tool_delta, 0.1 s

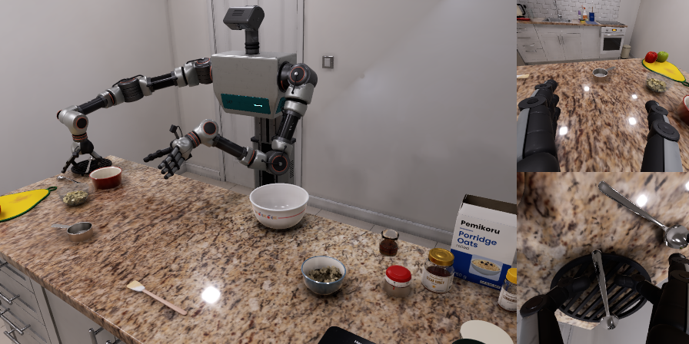R -798 667 1624, -6 99 13, -99 -4 -14, 31, tips 0 -26 129, 23 95 135, 0 23 130, -23 95 136. L -382 521 1284, -74 35 -58, -61 0 79, 126, tips 0 75 145, 23 -74 147, 0 -74 147, -23 -74 147. Base. Camera 692, -1 40 92, 100 3 0

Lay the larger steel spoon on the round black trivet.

R498500488500500500527t500487508i500506495m500515508r500504497 L500500500t500501500i500500500m500500500r500500500
